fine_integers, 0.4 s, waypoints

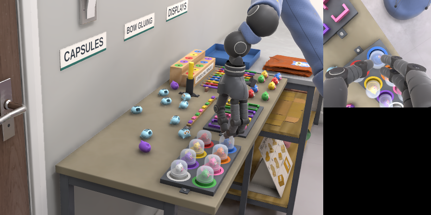R 410 -480 859, 1 0 -100, 33 94 0, 14, tips 0 -19 176, 15 17 178, -15 17 178. Base. Camera 1520 265 1452, -68 -63 -37, -69 72 5
41001,-47969,85938,5305,30904,32,1386,0,-1933,17622,1517,1692,17821,-1517,1716,17789,0,0,0

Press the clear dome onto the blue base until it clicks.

40970,-47974,85331,5304,30903,34,1229,0,-1776,17684,1517,1696,17790,-1517,1723,17760,0,0,2
